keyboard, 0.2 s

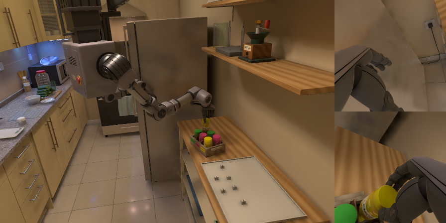R 221 662 1428, 1 100 0, 37 0 93, 40, tips 15 19 124, 23 75 125, 5 74 126, -12 43 55, -28 40 51. L -190 694 1894, 0 100 0, -80 0 -60, 96, tips 15 12 123, 26 -105 124, 5 -106 125, -16 -106 122, -40 -102 103. Base. Camera 1699, -2 38 92, 100 6 0

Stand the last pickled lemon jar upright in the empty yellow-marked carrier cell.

R> f17 x15
